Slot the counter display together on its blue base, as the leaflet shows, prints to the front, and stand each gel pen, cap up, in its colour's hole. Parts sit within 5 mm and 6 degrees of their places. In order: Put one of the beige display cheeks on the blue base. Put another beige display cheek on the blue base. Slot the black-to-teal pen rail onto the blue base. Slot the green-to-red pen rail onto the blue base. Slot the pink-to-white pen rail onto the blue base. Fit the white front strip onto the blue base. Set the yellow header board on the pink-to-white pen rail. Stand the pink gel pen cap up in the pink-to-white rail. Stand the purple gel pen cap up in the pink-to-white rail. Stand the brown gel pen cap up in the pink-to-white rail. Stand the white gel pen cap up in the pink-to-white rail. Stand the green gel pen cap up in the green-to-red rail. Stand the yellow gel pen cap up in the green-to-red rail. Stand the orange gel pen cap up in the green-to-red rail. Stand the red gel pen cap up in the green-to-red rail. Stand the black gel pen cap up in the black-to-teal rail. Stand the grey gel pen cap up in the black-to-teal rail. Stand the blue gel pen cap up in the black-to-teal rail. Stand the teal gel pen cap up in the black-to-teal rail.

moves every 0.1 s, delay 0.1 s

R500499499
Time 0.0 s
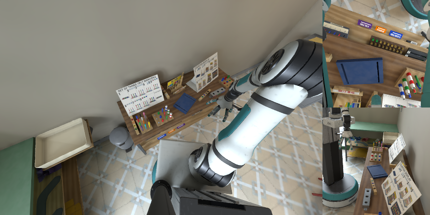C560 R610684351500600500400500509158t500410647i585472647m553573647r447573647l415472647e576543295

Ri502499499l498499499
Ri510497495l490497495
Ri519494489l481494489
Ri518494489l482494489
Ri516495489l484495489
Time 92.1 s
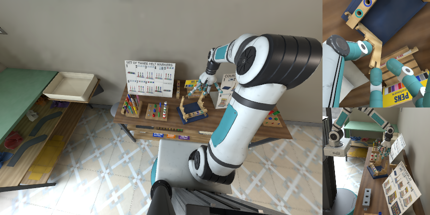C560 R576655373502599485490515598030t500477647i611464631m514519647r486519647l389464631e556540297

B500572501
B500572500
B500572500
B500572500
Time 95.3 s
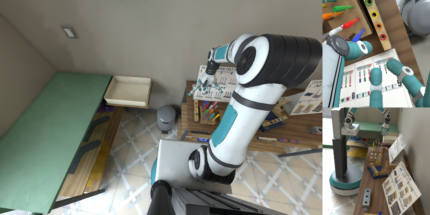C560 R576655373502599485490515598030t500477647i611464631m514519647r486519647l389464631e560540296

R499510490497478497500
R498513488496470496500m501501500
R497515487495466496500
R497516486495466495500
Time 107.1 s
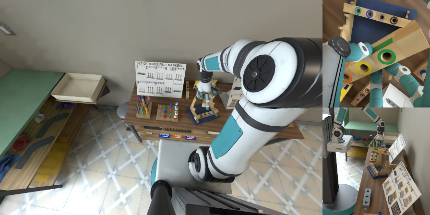C560 R577651358529595489415531543021t500480646i590471645m511514645r490514646l400467640e554534281

R511507498507534507500t500522486m503483492r497480491
R510512498507533507500
R509521498506529507500
R508530498505524506500
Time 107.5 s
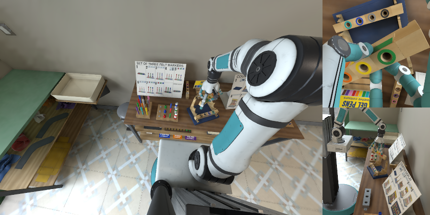C560 R580656357512599488446517583021t500479646i590471645m511514645r489513646l400467640e558535284

R505533498503516503500
R502532499502507501500
R500530499501502500500
R500528499
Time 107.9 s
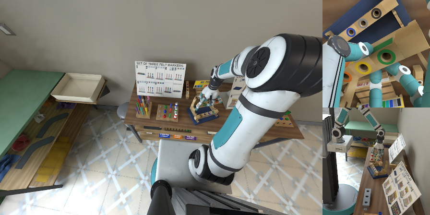C560 R582670357503599490468510594021t500479646i590471645m511514645r489513646l400467640e561538291

R500523499
R501517499
R501508498
R500501498
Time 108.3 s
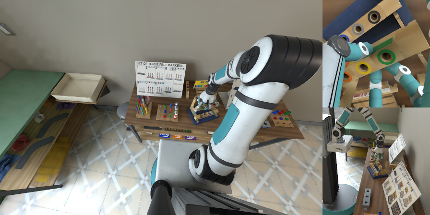C560 R582680357503599490468510594021t500479646i590471645m511514645r489513646l400467640e563542298

hold
hold
hold
R501500500500500499500
R501502500500499498500
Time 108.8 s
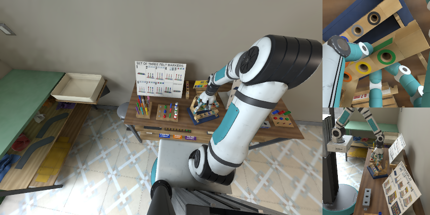C560 R582681357503600491468510594021t500479646i590471645m511514645r489513646l400467640e563542298

R500503499500499498500
R500504499500499497500
R500504499500499497500
R500504499t500523486m504483493r498482491
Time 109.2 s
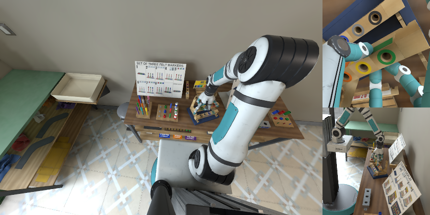C560 R582683357507599491468511594021t500479646i590471645m511514645r489513646l400467640e563542300

R500504499501500499500
R501504499
R501504499
R501505499
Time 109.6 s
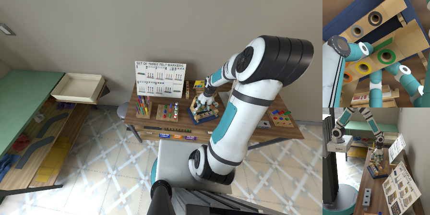C560 R582685357509599491467511594021t500479646i590471645m511514645r489513646l400467640e563543301

R500505499
R500504499
R500504499
R500504499
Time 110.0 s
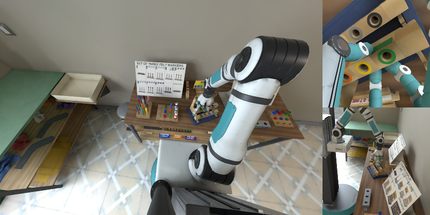C560 R582687357509599491467511594021t500479646i590471645m512514645r489513645l400467640e563544302

R500504499
R501504499m502483493r499482492
R501504499
R500504499
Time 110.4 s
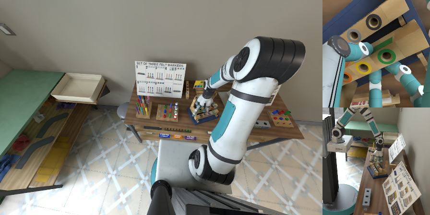C560 R582689357509599491467511594021t500479646i590471645m512513645r489513645l400467640e563545304

R499504499
R500503499
R500502500m501484492r500483492
R500501500
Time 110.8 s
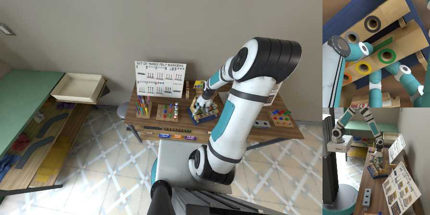C560 R582692357509599491467511594021t500479646i590471645m512514646r489513646l400467640e564546305

R500501499
hold
hold
R500499499
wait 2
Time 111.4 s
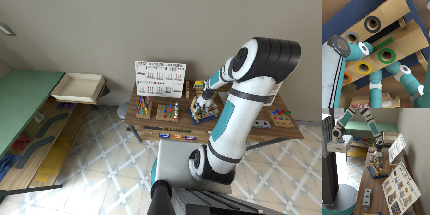C560 R582692357509599491467511594021t500479646i590471645m512513645r489513646l400467640e564546305

hold
Rt500524485m500484492r501483492
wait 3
Rt500517490m499489494r503489494
Rt500505498m500497499r500496499
Rt500499500m501500500r499500500
Rm501500500r499500500
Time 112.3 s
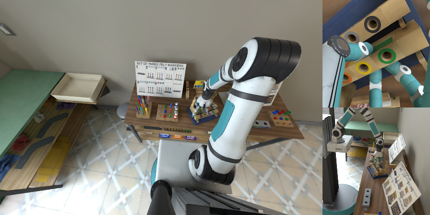C560 R582692357509599491467511594022t500479646i590471645m512514645r489513646l400467640e564546305

Rt500500499m501501500r499501500
Rt500500499m501501500r499501500
Rt500498499m502502500r498502500
Rm502502500r497502500
Rr498502500
Ri509497495m501502500r498503500l495498496
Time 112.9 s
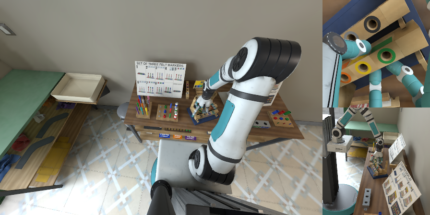C560 R582692357509599491467511594029t500475646i590471645m514516646r487516646l400467640e564546305

Rt500500501i515495491m501503501r499504501l493498495
Ri516495490l490497492
Ri514495490
Ri510497492l494498495
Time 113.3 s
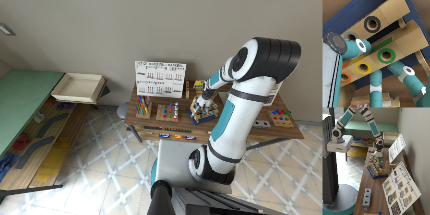C560 R582692357509599491467511594034t500475646i604466636m515519646r485520647l393465634e564546305

Rm500501500r500501500l496499496
R501498499
R500493499i502499498l497499497
R500486499
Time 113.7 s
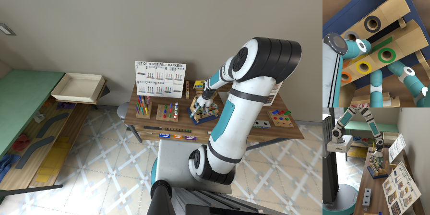C560 R582691357509599491467511594034t500475647i612464630m515520646r485520647l390465632e564546305

R500473500
R500462502500502500500
R500456507500507500500
R499458516500514501500t500499500m501501500r499501500
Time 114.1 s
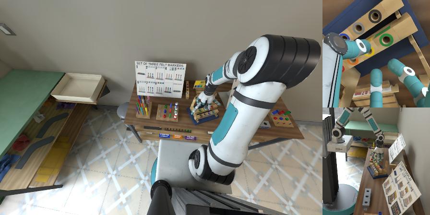C560 R582678358509599491470511595035t500475647i612463629m515520646r485521647l389464631e562541298

R498466528500525501500
R497476537500534501500
R497486542500538501500
R497491544500539501500
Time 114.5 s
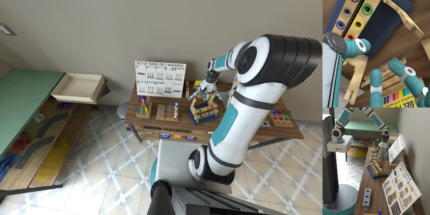C560 R580665372503599489511511599037t500474647i613463629m516521646r484521647l389464631e561541297

R497493544501539501500
R496494544502540501500
R496494544502540501500
R496493544501540502500
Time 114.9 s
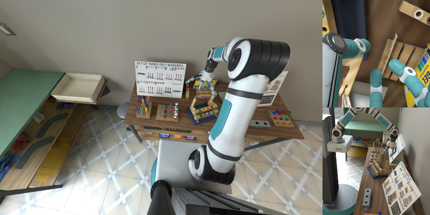C560 R578662391496599490565510575037t500474647i612463629m516521646r484521647l389464631e563549309

R496493543501540502500
R497494543502540501500
R496495543502540501500
R496501540501537501500
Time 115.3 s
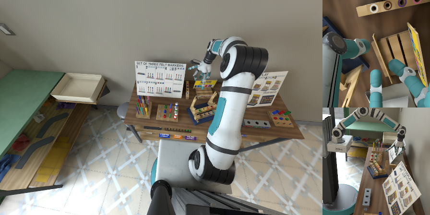C560 R576660411489599496596511524037t500474647i612463629m516521646r484521647l389464631e565559319

R497517529501526500500
R498532517501514500500
R496535511501506500500
R494531510
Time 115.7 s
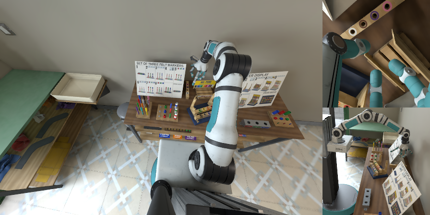C560 R574667422488599500599512492037t500474647i613463629m516521646r484521647l389464630e565570328

R492527509
R492525506501500499500
R492523503501500498500
R493522500501500498500
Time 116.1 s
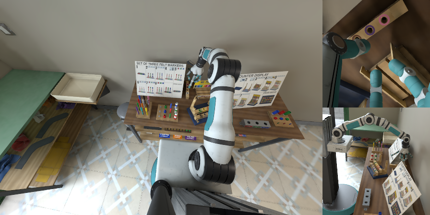C560 R570681427489599500599511490037t500474647i613463629m516521646r484521647l389464630e564579333

R494521499500500498500
R494521498500500498500
R493521498500500498500
R493519497500500498500
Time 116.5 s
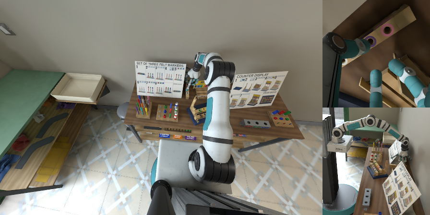C560 R567691427492600500599508490037t500474647i613463629m516521646r484521647l389464630e562583335

R495516497500500498500
R497511498
R499506498
R500501499
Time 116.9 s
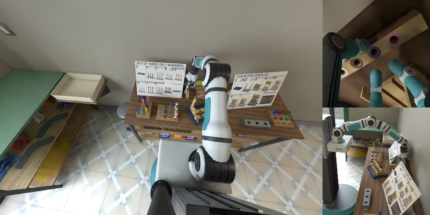C560 R565698426494600500599505490037t500474647i613463629m516521646r484521647l389464630e560586337

hold
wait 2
R501501498501499499500
R501502497
R500503497500499500500
